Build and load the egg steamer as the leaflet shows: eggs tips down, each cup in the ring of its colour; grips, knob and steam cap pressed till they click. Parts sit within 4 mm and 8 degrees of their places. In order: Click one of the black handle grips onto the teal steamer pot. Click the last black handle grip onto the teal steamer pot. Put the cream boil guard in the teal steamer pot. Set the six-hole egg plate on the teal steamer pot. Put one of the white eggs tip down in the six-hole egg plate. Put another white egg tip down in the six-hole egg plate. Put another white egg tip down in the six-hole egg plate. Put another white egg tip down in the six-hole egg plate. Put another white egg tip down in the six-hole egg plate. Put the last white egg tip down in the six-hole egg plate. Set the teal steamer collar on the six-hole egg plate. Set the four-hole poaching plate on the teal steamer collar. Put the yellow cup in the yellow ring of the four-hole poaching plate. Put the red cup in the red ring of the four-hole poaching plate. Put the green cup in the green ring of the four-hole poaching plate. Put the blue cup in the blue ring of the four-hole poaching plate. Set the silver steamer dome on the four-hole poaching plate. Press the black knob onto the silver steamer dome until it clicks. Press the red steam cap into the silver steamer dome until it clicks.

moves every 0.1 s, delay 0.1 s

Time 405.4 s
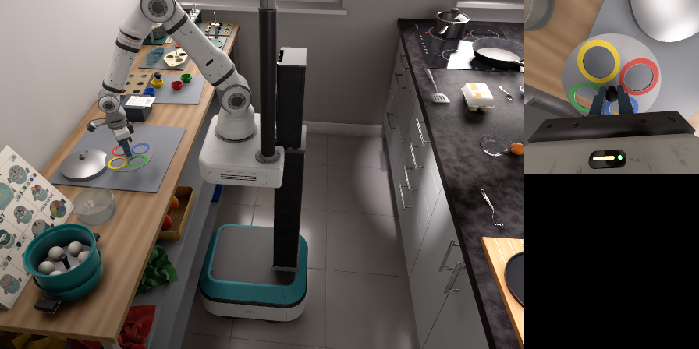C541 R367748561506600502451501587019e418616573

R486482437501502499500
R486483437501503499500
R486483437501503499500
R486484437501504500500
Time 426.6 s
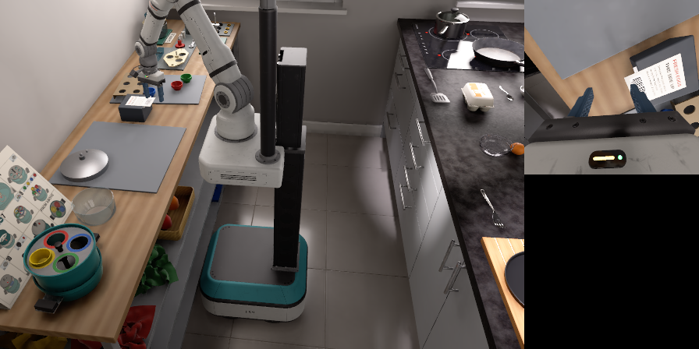C541 R378750669499600496411501546065e424621633

R511510567502497499500
R511511567502497500500
R510511568502497500500
R510512567502497499500
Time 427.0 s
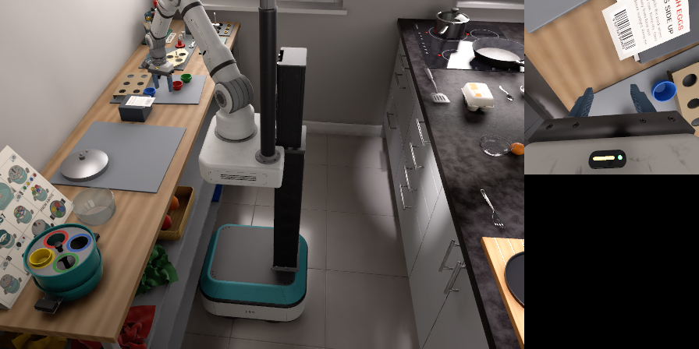C541 R382753694499600498409500542065e424629644

R510512563
R509512557501498500500
R507513545501498500500
R504514529
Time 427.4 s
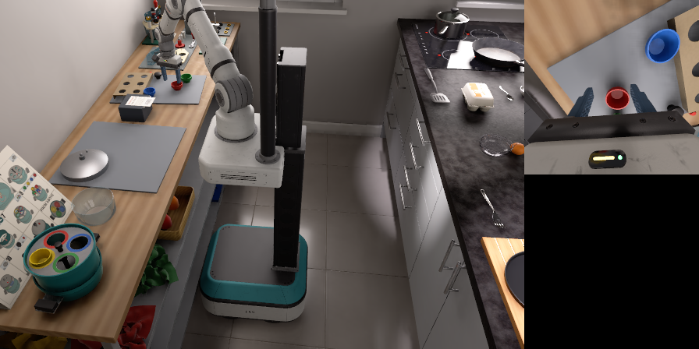C541 R387758721500600499408500538065e426642659

R501511515
hold
hold
R500499500
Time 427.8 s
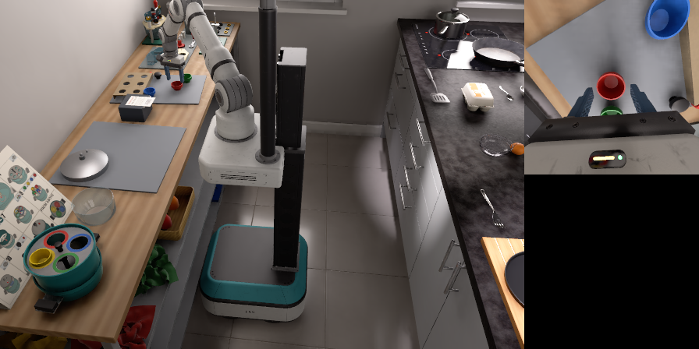C541 R388763729500600500407500538065e426649665

hold
R500504501
R501510501
R502514501
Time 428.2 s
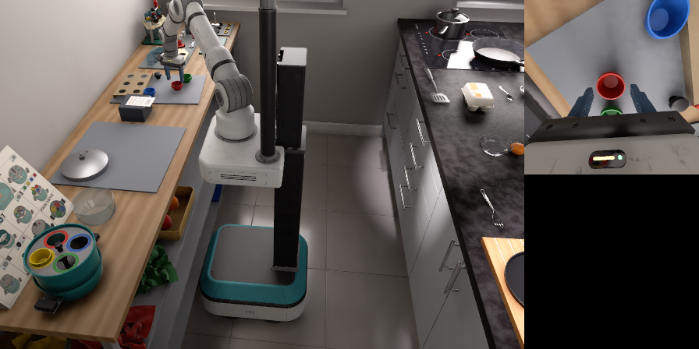C541 R388764729500600500407500538065e425650665

R501515500
R501511500
R500505500
hold
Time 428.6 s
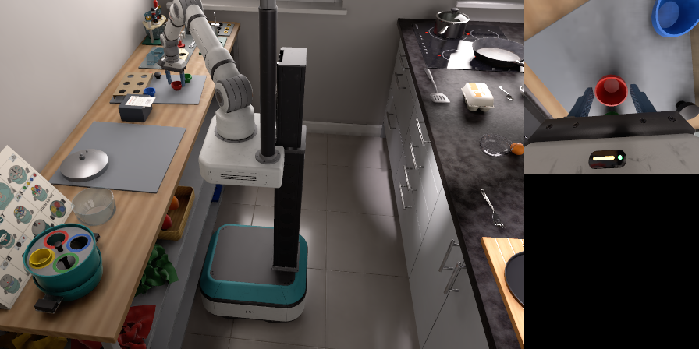C541 R388769730500600500407500538065e425653666

hold
R500500500500500500488
hold
hold
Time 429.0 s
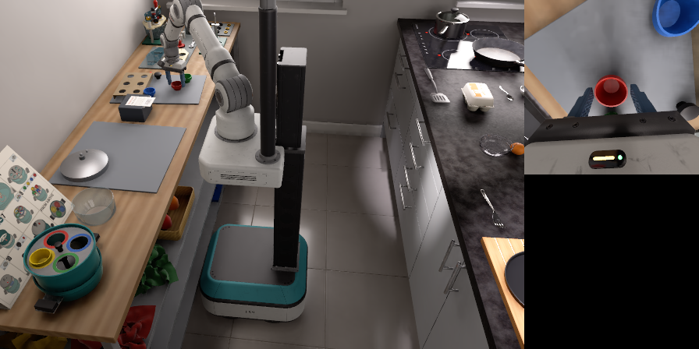C541 R388769730500600500407500538064e425653667

hold
hold
hold
R500489498
R499477494500499500500
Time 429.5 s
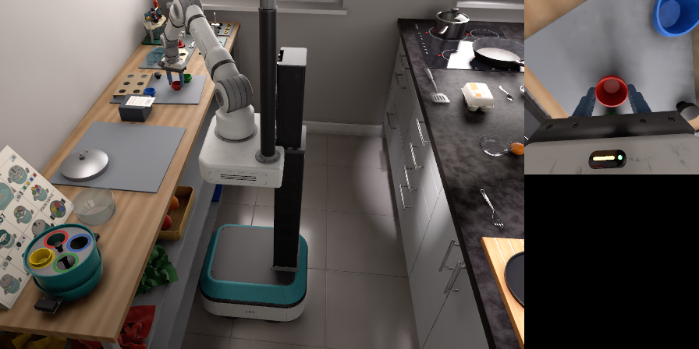C541 R388769729500600500407500538055e425653667

R496467479
R494464462500498500500
R491467449500497500500
R490474441500497500500
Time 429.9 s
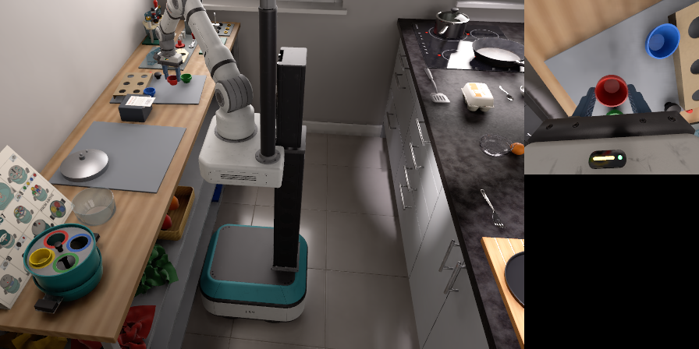C541 R386755718500600500406500535055e426641658

R489479437500497500500
R488482436500497500500
R489485436499497500500
R489487435499497500500
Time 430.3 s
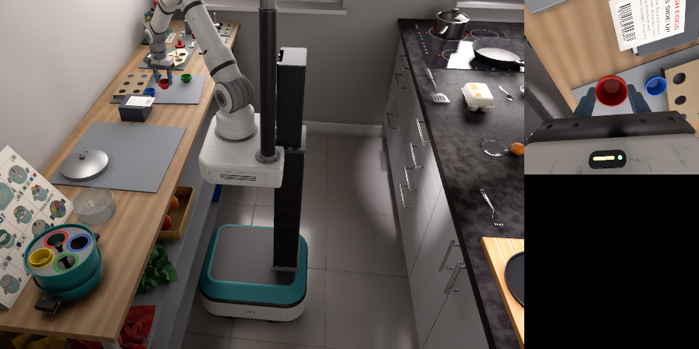C541 R382746691500600501405499531055e426625641

R488488435499496500500
R488489434499496500500
R488491435499496500500
R488491435500496500500
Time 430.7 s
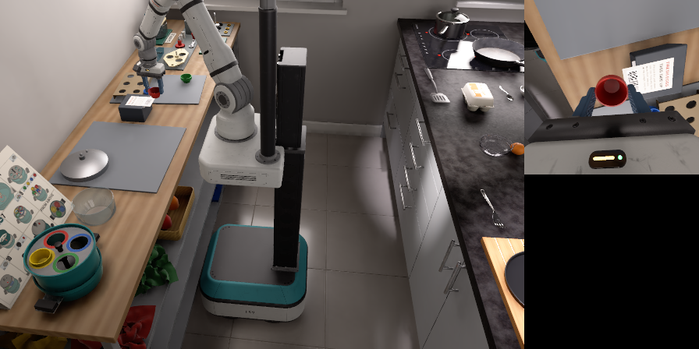C541 R377741662500600501403500526055e427616624

R488491434500496500500
R488492434499496500500
R488493435499496500500
R488493435499495500500
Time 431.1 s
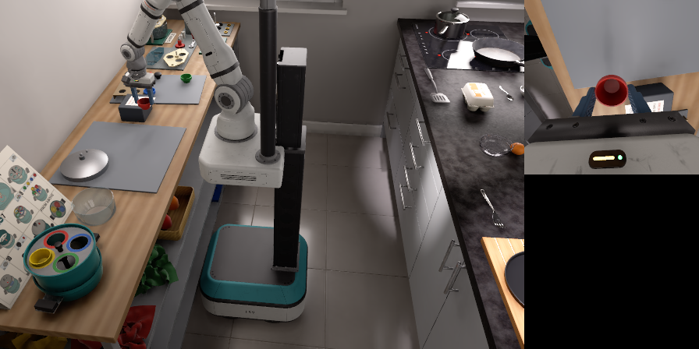C541 R371737630500600501402500519055e429610606

R488493434499495500500
R488493434499496500500
R487494434499496500500
R486494434499495500500
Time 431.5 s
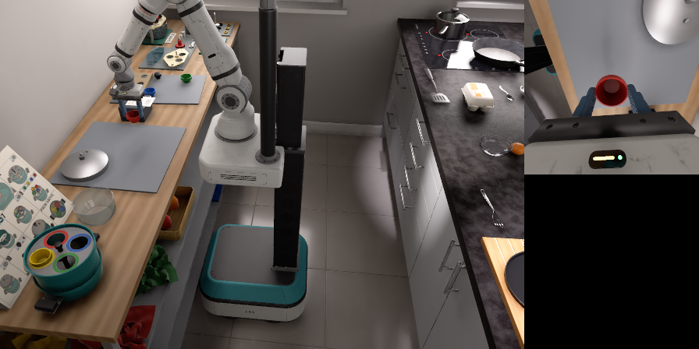C541 R367735605500600501401500513055e430608597

R486495434500495500500
R487495434500496500500
R487495433499496500500
R487496433499496500500
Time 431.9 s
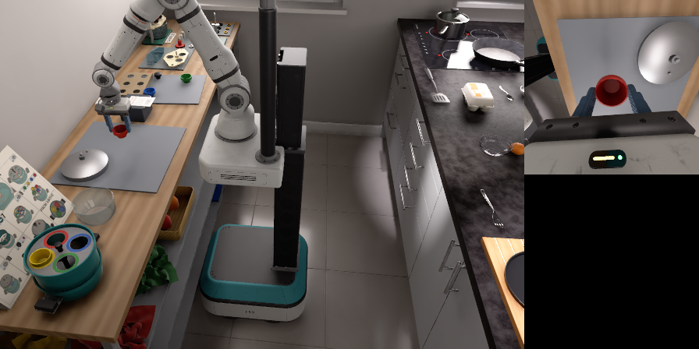C541 R362732576500600501400500506055e428609586

R486496433499496500500
R486496433499495500500
R487497433499495500500
R487498433499496500500
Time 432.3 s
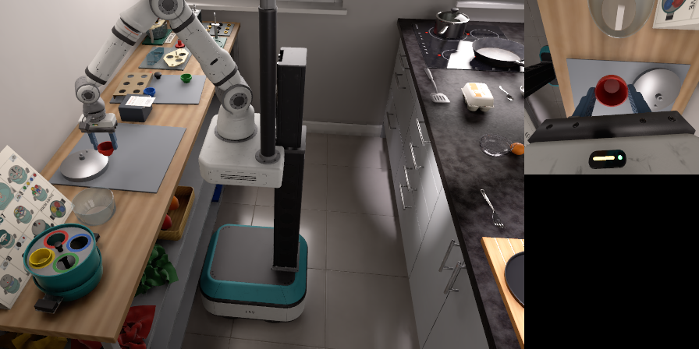C541 R356730543500600501400500498055e423613571

R486498433499496500500
R486498433500496500500
R487498433500496500500
R487499433499496500500
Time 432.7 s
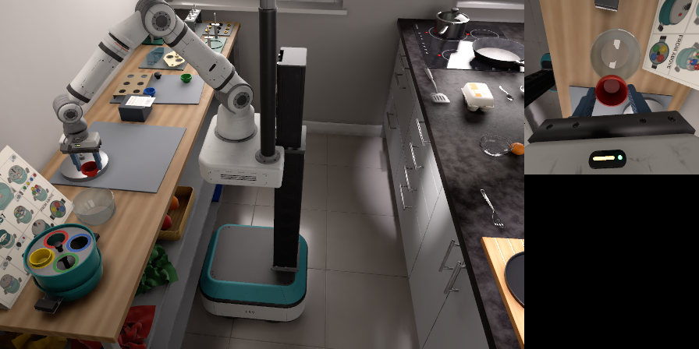C541 R351729514501600501400501493055e417621556

R487499434499497500500
R487500434499497500500
R487502433499497501500
R488503435499497501500
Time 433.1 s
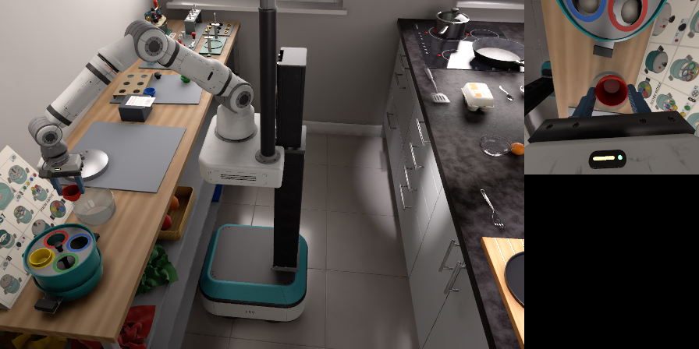C541 R346729489501600501401501488055e412631545

R489504440500497500500
R490506448500498500500
R492509462499499500500
R495509476499499501500
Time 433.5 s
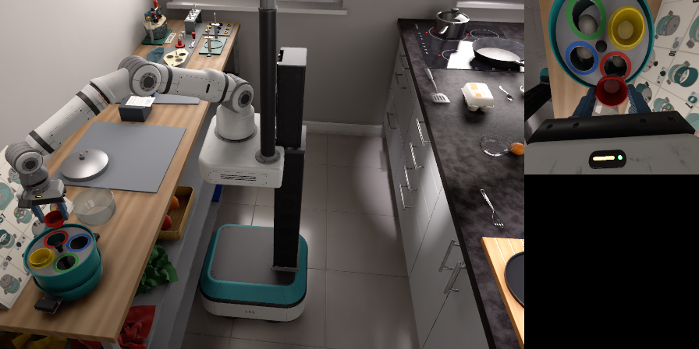C541 R342731464501600501401501485055e407650529

R498505490
R500502497
hold
hold
R499506500499500499500
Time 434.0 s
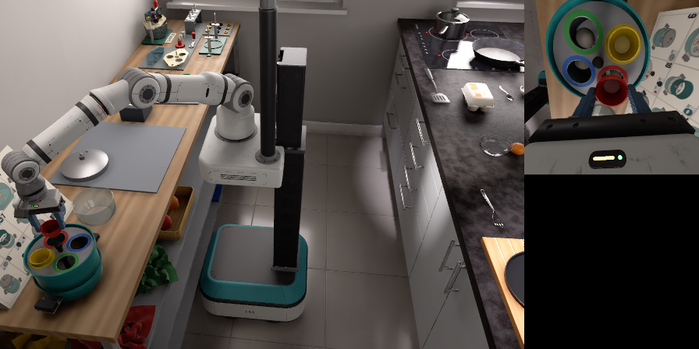C541 R341734460500600500401500484055e405657525

R498514499
R498520499
R499521500
R500517501
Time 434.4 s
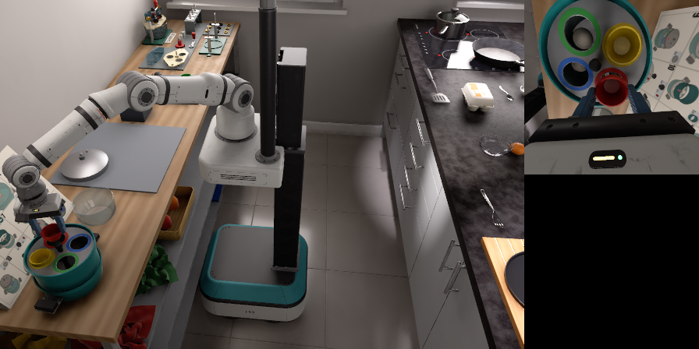C541 R341739460501600500401501484055e404660525

R500511500
R500506500
hold
hold
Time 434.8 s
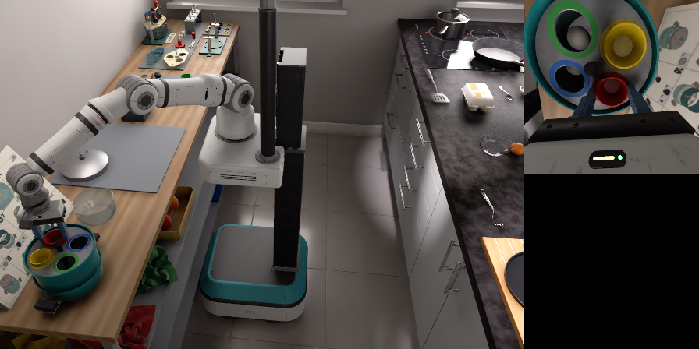C541 R341744460501600500401501484055e404662524

hold
hold
R500500500500500500510
hold
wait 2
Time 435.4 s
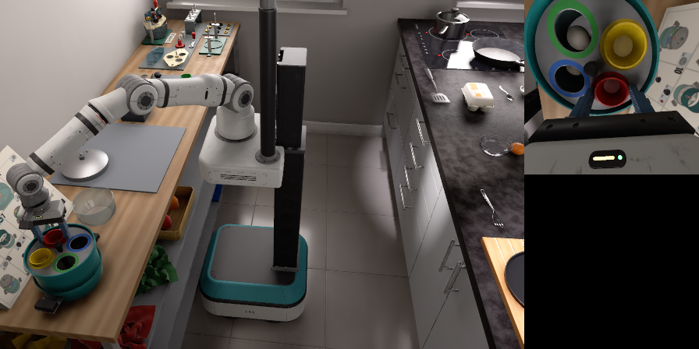C541 R340744460501600500401501484065e403662524

R501494502
R501485505
R504482520
R508486541500501500500
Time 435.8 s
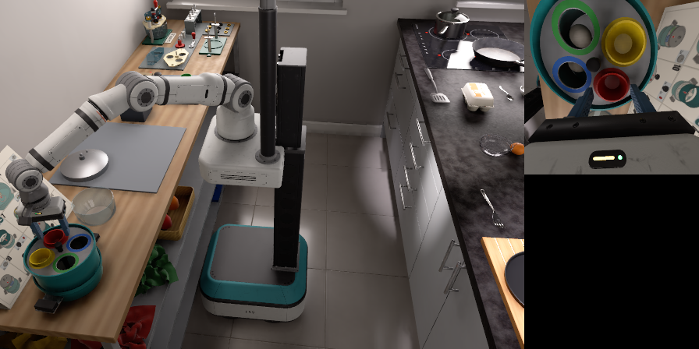C541 R341740464501600500401501484065e405656527

R512491558500503500500
R514494564500503499500
R514498566500503499500
R514500566500503500500
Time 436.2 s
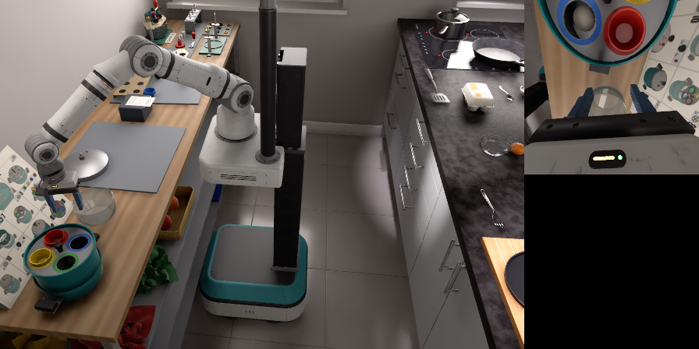C541 R346737486501600499401501488065e408639538

R514501566500503500500
R514502566501503500500
R514503566501503500500
R514502566501503499500
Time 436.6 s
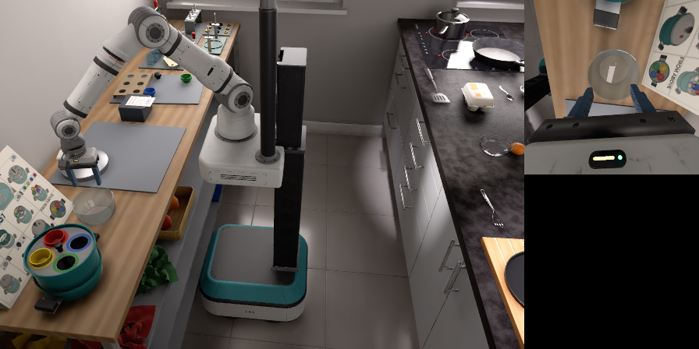C541 R352738519500600499400500493065e415622557

R514502566501504499500
R513503566501504500500
R513504565501504500500
R514504565500504500500
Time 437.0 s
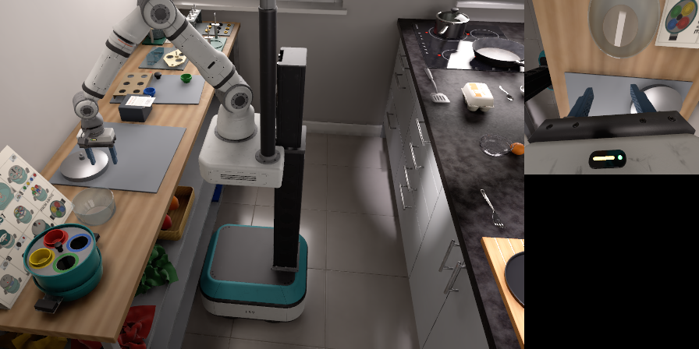C541 R358740548500600499400500499065e419615571

R514504565500504500500
R513504566501504499500
R513505565501504499500
R513505565501504500500
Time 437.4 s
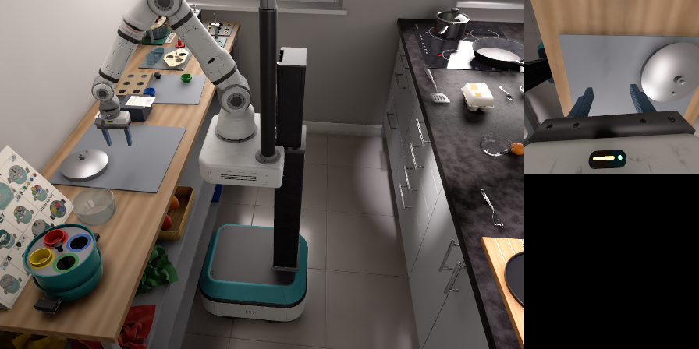C541 R363741573501600499400501504065e422612581

R513505565501504500500
R512505566501504500500
R512505566501504500500
R512505566501504500500
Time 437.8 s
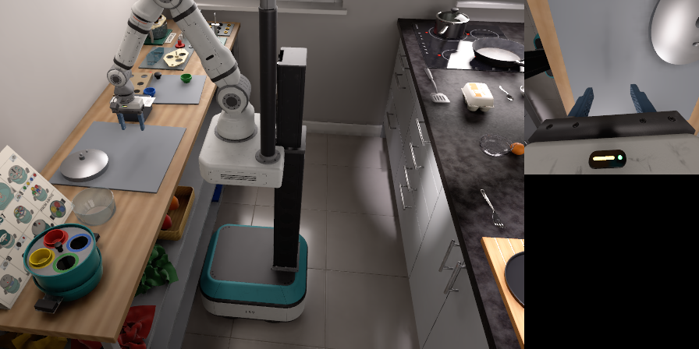C541 R369744602500600499401501510065e424611594

R513505565501504500500
R512506565501504500500
R512506566501504500500
R512506567501504500500
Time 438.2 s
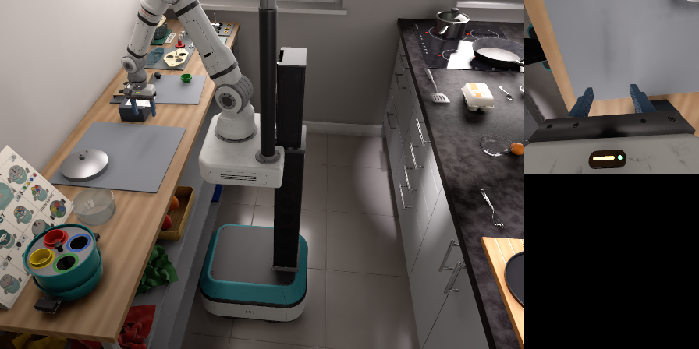C541 R374746630500600499401500517065e425612607

R512506567501504499500
R511506566501504499500
R511507566501504500500
R512507567500504500500
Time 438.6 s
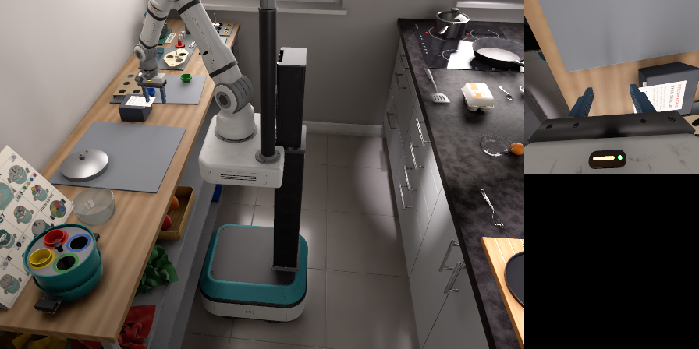C541 R380749659500600499403500522065e425616622

R512506567500504500500
R511507567501504500500
R512507567501504500500
R512507567501504500500
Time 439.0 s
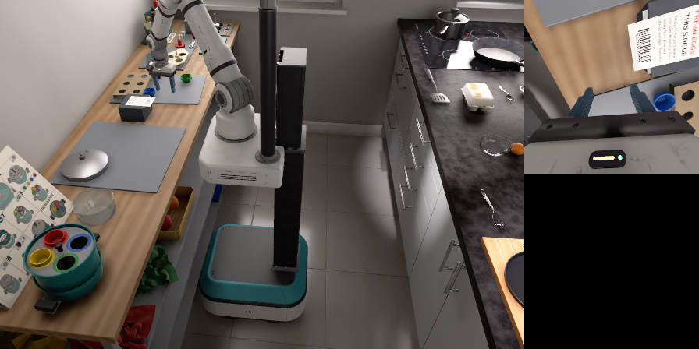C541 R385752688500600499404500528065e426624638

R512508567501503500500
R512508566501503500500
R512508566501503500500
R512509567501503500500
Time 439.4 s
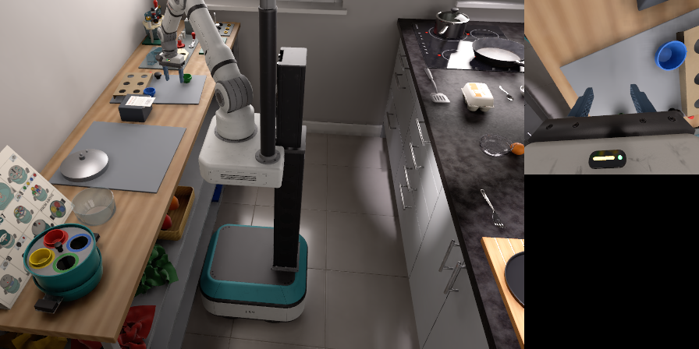C541 R391755717500600499406500533065e428635654

R511510563501503500500
R510510557
R508511544500502500500
R505513528
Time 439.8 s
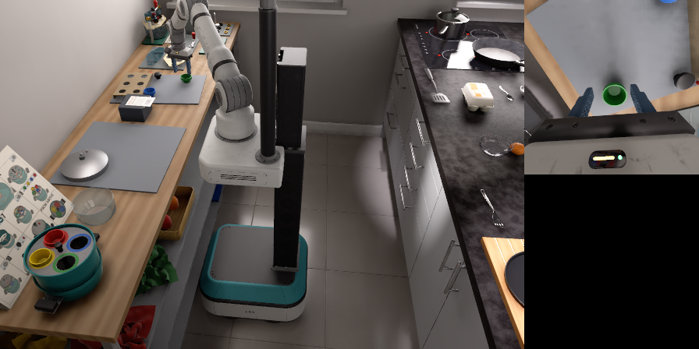C541 R396759743500600500407500536065e431651669

R501511515
hold
R500501501501500500500
hold
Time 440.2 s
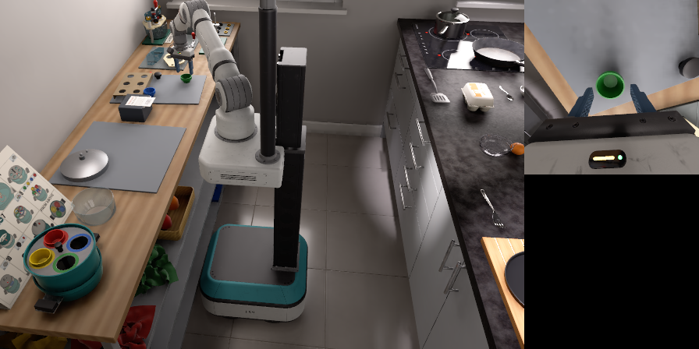C541 R397763748500600499407500537065e431660674

hold
R500506499
R502513499
R502516499
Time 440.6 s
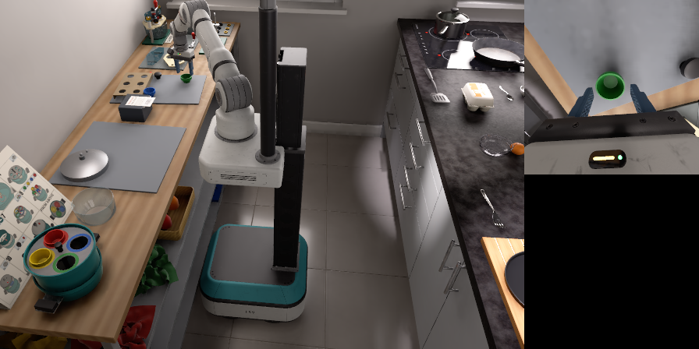C541 R397765748500600500407500537065e431661674

R501514500
R500508500
hold
hold
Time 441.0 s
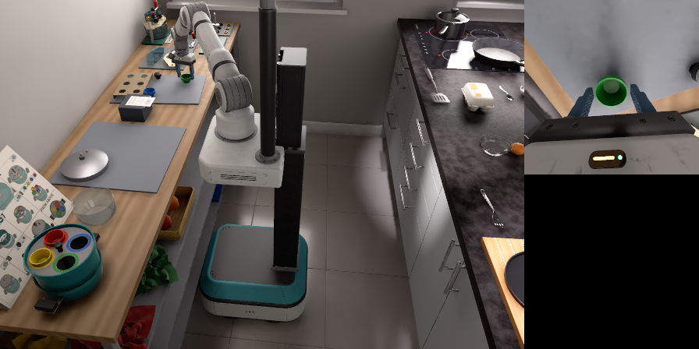C541 R398769748500600500407500537065e431663675

hold
R500500500500500500488
hold
hold
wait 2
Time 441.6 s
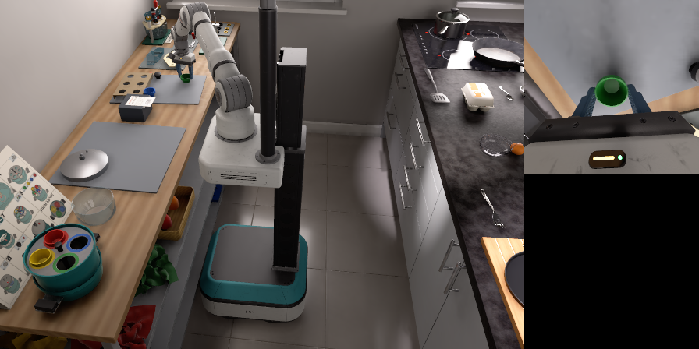C541 R398769748500600500407500537055e431663675

hold
R499492494
R498484485
R495481468500498500500
R493484451500497500500
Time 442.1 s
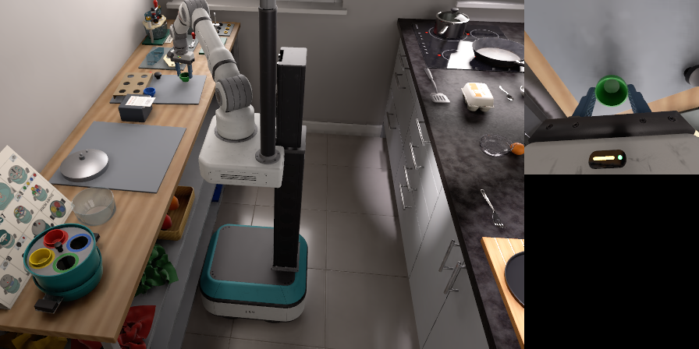C541 R397764741500600500407500536055e430655671

R492485441500497500500
R492485437500497500500
R492486435500496500500
R491486435499496500500
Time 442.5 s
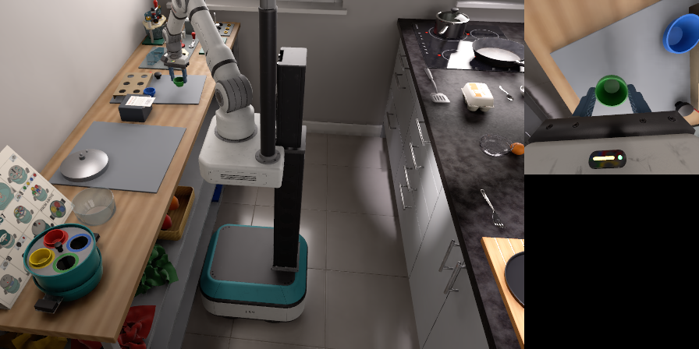C541 R393759718500600501405499532055e429640660

R491486435499496500500
R491486436499496500500
R491486436499496500500
R491487436499496499500
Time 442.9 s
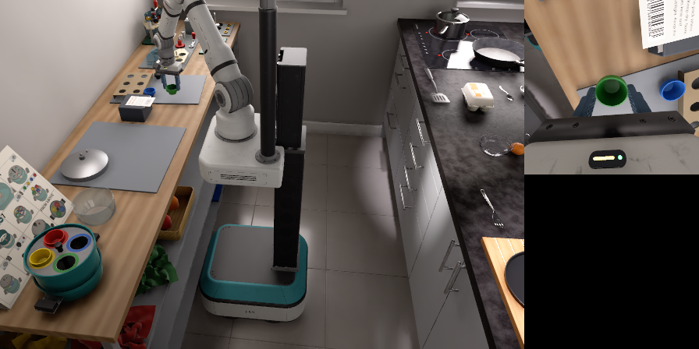C541 R389752686500600501403499526055e428623639

R491487436500496500500
R491486435500496500500
R491486435499495500500
R490487436499495500500
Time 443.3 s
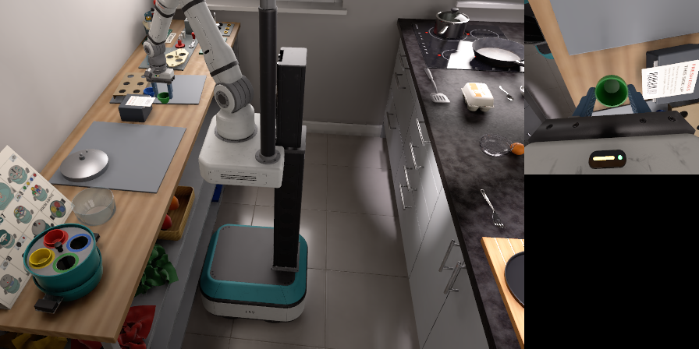C541 R386746657500600501402500519055e429614622

R490487437499495500500
R491487436499495500500
R491487436499495500500
R490487436499495500500
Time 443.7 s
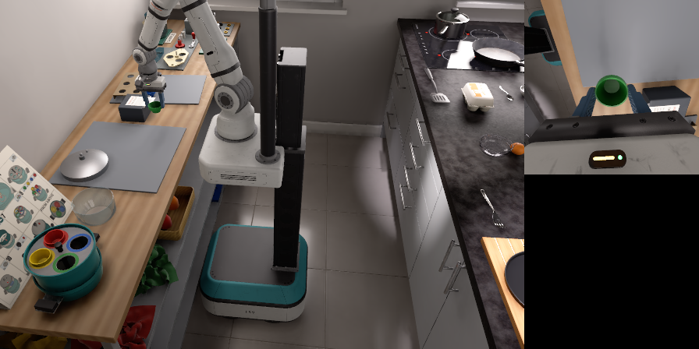C541 R382741629500600501401500512055e433608606

R489487436499495500500
R490488436500495500500
R490488436500495500500
R489487435499495500500
